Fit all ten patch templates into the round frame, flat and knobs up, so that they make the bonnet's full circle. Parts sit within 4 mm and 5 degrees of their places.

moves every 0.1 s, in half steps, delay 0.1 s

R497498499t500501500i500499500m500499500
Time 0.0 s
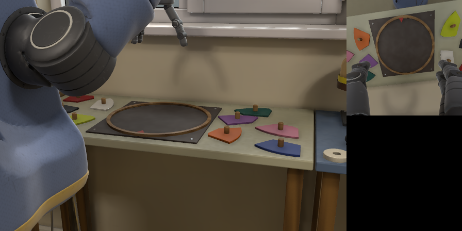C518 R487548592500600499413500549153t500408677i515590678m485590678e537441496

R497502499t500509500i500491500m500491500
R497510499t500512500i500488500m500488500
R497510499t500511499i500489499m500489499
R497504499t500508499i500490499m500490499
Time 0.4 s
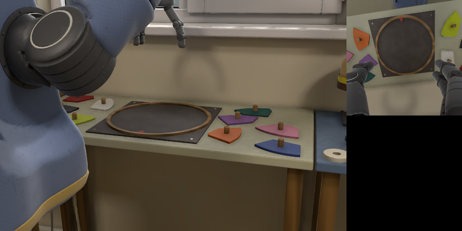C518 R487550592500600499413500549136t500420677i515578678m485578678e538442497

Rt500506500i500489500m500489500
Rt500506500i500488500m500488500
Rt500506500i500488500m500488500
Rt500507500i500488500m500488500
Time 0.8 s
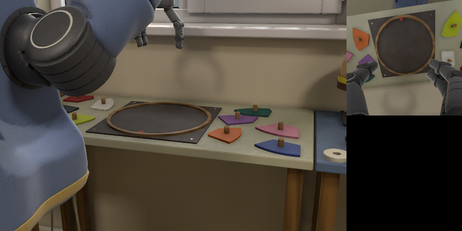C518 R487550592500600499413500549114t500428677i515564678m485564678e538442497

Rt500508500i500488500m500488500
R495496498t500509500i500488500m500488500
Rt500509500i500488500m500488500
R495496498t500509500i500488500m500488500
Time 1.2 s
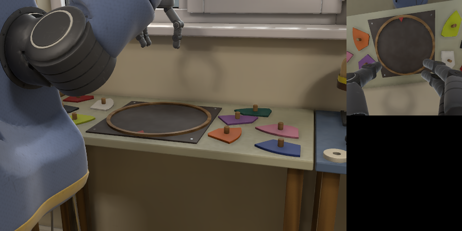C518 R487550592500600499413500549089t500438677i515550678m485550678e538442497

Rt500509500i500488500m500488500
Rt500510500i500488500m500488500
Rt500510500i500488500m500488500
Rt500512500i500488500m500488500 B499503498
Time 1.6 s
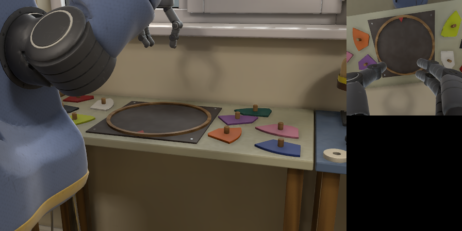C518 R487550592500600499413500549063t500450677i515535678m485535678e538442497

Rt500512500i500495500m500495500 B495512492
Rt500512500i500495500m500495500 B490525484
Rt500512500i500497500m500497500 B485539476
Ri500499500m500499500 B481549471
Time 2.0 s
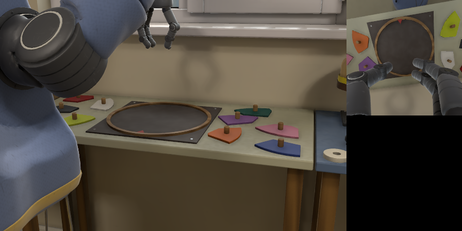C518 R483550589499600499415500552041t500465677i515528678m485528678e529442492

Rt500507498i500493498m500493498 B479555466
Rt500503500i500499500m500499500 B478558464
Rt500507498i500495499m500495499 B478557465
Rt500515495i500490497m500490497 B480552468
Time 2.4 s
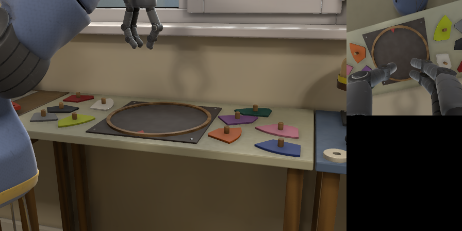C518 R471550583500600499421500561030t500472676i515524677m485524677e509442482

Rt500502500i500499500m500499500 B483544473
Rt500496502i500505501m500505501 B487533479
Ri500507502m500507502 B492521487
hold
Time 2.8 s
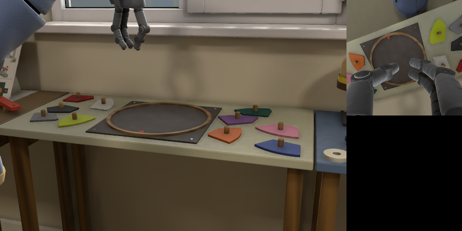C518 R464550580500600499425500566028t500474676i515524677m485524677e496443476

hold
hold
hold
hold
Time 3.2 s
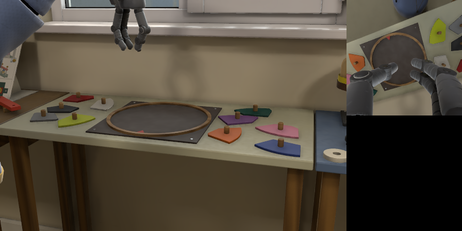C518 R465550580499600499425500566030t500473676i515525678m485525678e495442476

hold
hold
hold
R518498504502500499500
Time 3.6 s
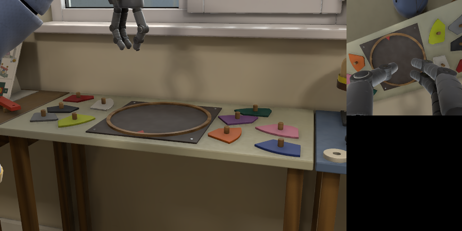C518 R464550580500600499425500566030t500473676i515525678m485525678e495442476

R540498510
R566500515503500498500
R587504520505498497500e517516490
R597514521507498496500e520520491
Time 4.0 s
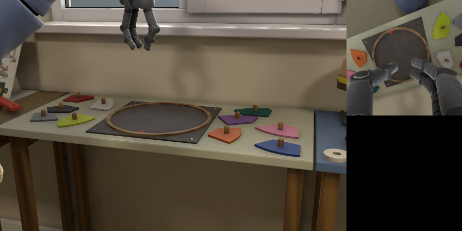C518 R478551583500600502424499565030t500473676i515525678m485525678e498444475

R597526521507500496500e525528495
R595538522507500496500e530536499
R591546522505500497500e530538504
R587550520507500496500e529540507
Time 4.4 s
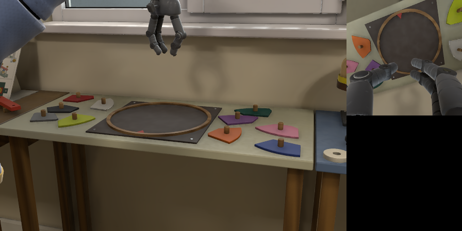C518 R498558588501600506424498565030t500473676i515525678m485525678e503450475

R585554521507500496500e531544506
R586556518507500496500e530548508
R584558519507500496500e533554509
R584560519507498496500e543574508
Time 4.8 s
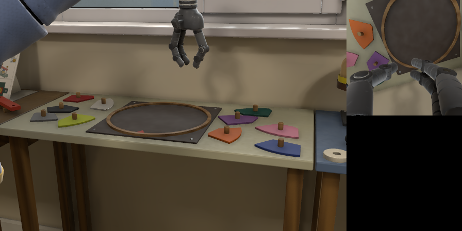C518 R517570592503600510424496565030t500473676i515525678m485525678e508459476

R583560520507498496500e543576510
R584560519505500497500
R584556519507500496500e530568513
R587552520507500496500e532578512
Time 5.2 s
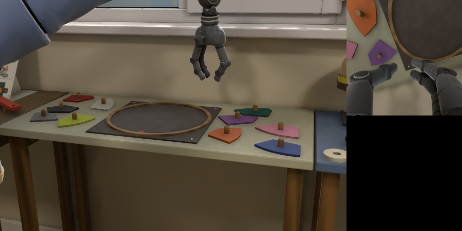C518 R535583597504599513423495564030t500473676i515525678m485525678e515473479

R589548519507500496500
R592540521507500496500
R593534523507500496500
R595520522507500496500
